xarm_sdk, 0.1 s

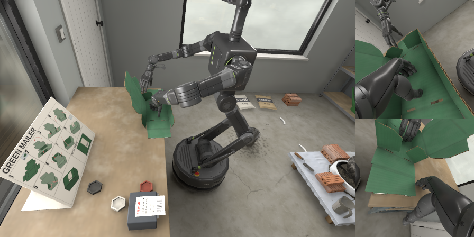R 487 -254 810, 7 1 -100, 40 92 3, 96, tips 15 -12 123, 21 106 124, 2 111 124, -13 107 121, -28 103 103. L 413 57 818, 0 -1 -100, -14 99 -1, 51, tips 14 -14 124, 21 -81 126, 4 -81 125, -12 -81 122, -27 -83 109. Base. Camera 448 1030 1624, -13 -74 -66, -99 10 9
right.set_servo_cartesian([487.1, -253.9, 809.7, 178.1, 3.2, 156.3])
right.set_gripper_position(850)
right.move_thumb(15.0, -11.9, 123.1)
right.move_index(20.8, 106.2, 123.7)
right.move_middle(2.4, 111.3, 124.0)
right.move_ring(-12.9, 107.3, 121.3)
right.move_little(-28.1, 103.5, 102.7)
left.set_servo_cartesian([413.0, 56.6, 817.8, -179.5, 0.1, -172.0])
left.set_gripper_position(455)
left.move_thumb(13.9, -14.2, 124.4)
left.move_index(21.1, -80.7, 125.5)
left.move_middle(3.6, -80.6, 125.2)
left.move_ring(-12.4, -81.2, 121.7)
left.move_little(-27.2, -83.1, 109.3)
base.move(0.0, 0.0, 0.0)

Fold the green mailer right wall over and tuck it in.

right.set_servo_cartesian([473.0, -256.1, 805.6, 179.1, 2.9, 155.6])
right.move_thumb(15.0, -11.9, 123.3)
right.move_index(21.1, 105.8, 123.8)
right.move_middle(5.2, 104.4, 126.0)
right.move_little(-28.3, 105.5, 101.7)
left.set_servo_cartesian([413.2, 56.8, 815.6, -179.3, 0.1, -172.0])
left.set_gripper_position(469)
left.move_thumb(13.9, -12.5, 124.4)
left.move_index(21.2, -80.5, 125.5)
left.move_ring(-12.4, -81.1, 121.6)
left.move_little(-28.0, -83.4, 109.3)
base.move(0.2, 0.1, 0.0)
